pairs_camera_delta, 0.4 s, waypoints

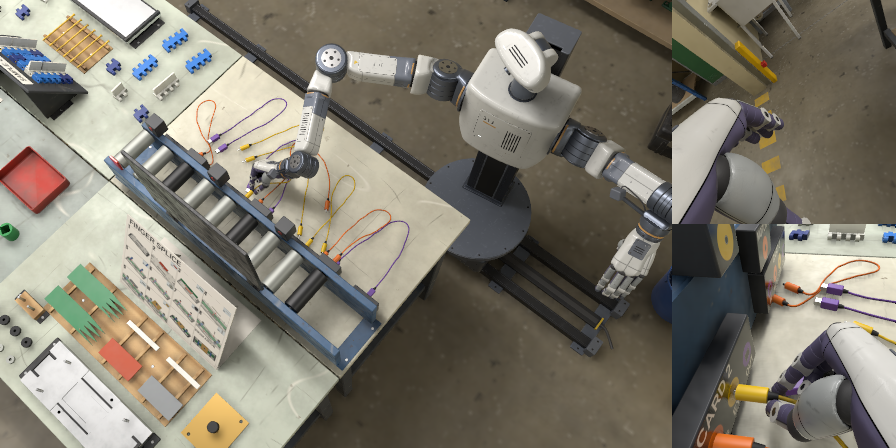R -258 -113 2032, -43 67 60, -66 -69 30, 0, tips 15 36 124, 17 55 126, 6 44 74, -10 40 66, -22 39 60. L 651 105 1515, 3 38 93, 52 -80 31, 96, tips 15 12 123, 21 -106 124, 4 -106 125, -13 -107 122, -28 -104 102. Base. Camera 1880, -3 -38 -93

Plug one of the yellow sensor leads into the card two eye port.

R: position x=-4 y=+5 z=-4 rotation rx=+0.0 ry=+1.2 rz=+4.1 thumb thumb_x=+1 thumb_y=+10 thumb_z=-2 index index_x=+1 index_y=-6 index_z=-3 middle middle_x=+0 middle_y=+0 middle_z=-4 ring ring_x=+0 ring_y=+0 ring_z=-4 little little_x=+1 little_y=+0 little_z=-4 | L: position x=+0 y=+1 z=+0 | base forward=+0 left=+0 turn_left=+0.1
